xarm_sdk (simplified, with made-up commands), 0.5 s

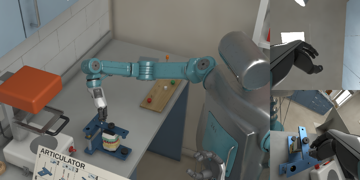R 485 -359 1091, 3 -4 -100, 11 99 -4, 7, tips 15 35 124, 24 60 126, 6 55 124. L 384 216 1344, 85 -7 52, 53 9 -84, 36, tips 15 -21 124, 24 -72 126, 6 -72 125. Base. Camera 841 831 2207, -31 -72 -62, -92 40 0
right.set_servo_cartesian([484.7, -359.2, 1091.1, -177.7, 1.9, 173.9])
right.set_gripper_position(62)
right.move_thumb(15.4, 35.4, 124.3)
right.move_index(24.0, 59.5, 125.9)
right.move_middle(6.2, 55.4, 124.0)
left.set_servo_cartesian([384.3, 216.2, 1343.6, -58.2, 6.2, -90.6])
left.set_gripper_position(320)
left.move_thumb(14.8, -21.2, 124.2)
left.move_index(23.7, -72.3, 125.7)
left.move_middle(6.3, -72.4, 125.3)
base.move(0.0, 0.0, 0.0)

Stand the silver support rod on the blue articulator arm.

right.set_servo_cartesian([485.5, -359.1, 1076.7, -172.3, 6.9, 174.3])
right.set_gripper_position(0)
right.move_thumb(17.0, 41.5, 122.3)
right.move_index(23.0, 52.5, 123.9)
right.move_middle(6.2, 55.1, 123.9)
left.set_servo_cartesian([384.1, 216.3, 1343.6, -58.2, 6.2, -90.6])
base.move(0.0, 0.2, 0.0)
